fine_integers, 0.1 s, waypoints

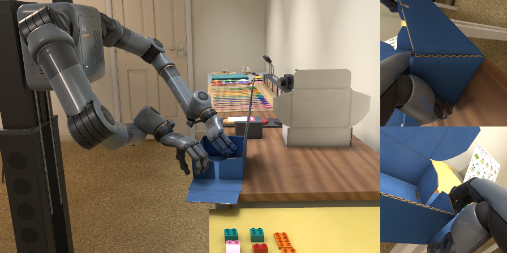R 439 -86 821, 30 -14 -94, 78 -53 33, 52, tips 16 13 123, 27 81 124, 6 81 125, -16 81 121. L 549 142 803, 63 2 -77, 6 100 7, 4, tips 14 -35 124, 24 -55 124, 6 -56 124, -13 -57 120. Base. Camera 511 -1220 1247, -7 97 -25, 100 6 -4
43944,-8648,82107,25143,13502,2875,5155,1643,1296,12316,2669,8126,12445,560,8075,12452,-1562,8086,12106,54860,14225,80324,1029,24531,609,405,1367,-3511,12356,2423,-5527,12443,560,-5606,12421,-1348,-5693,11997,0,0,0

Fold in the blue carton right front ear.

44615,-6916,82867,25526,13697,2521,3363,1762,2819,12218,2557,7303,12446,560,7592,12453,-1562,7586,12106,54804,14369,78922,986,24609,621,0,1901,-5478,11662,2348,-4605,12106,560,-5241,12306,-1357,-5661,12022,-2,0,-4
